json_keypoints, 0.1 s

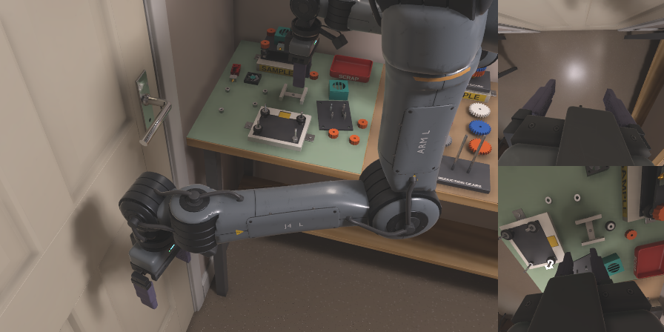R 352 -245 86, 0 1 -100, 12 -99 -1, 34. L 330 380 71, 0 0 -100, 0 -100 0, 94. Base. Camera -23 729 852, 33 -61 -72, -88 -47 0
{"right": {"points": [351.8, -246.1, 206.3, 348.6, -218.6, 86.5, 355.3, -272.3, 86.2]}, "left": {"points": [330.0, 380.0, 190.5, 330.0, 323.0, 70.5, 330.1, 437.0, 70.5]}, "base": [0.0, 0.0, 0.000]}

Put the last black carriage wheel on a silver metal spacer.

{"right": {"points": [372.6, -285.5, 189.7, 368.5, -259.3, 69.6, 377.0, -312.8, 69.9]}, "left": {"points": [330.2, 379.9, 190.5, 330.2, 322.9, 70.5, 330.2, 436.9, 70.5]}}
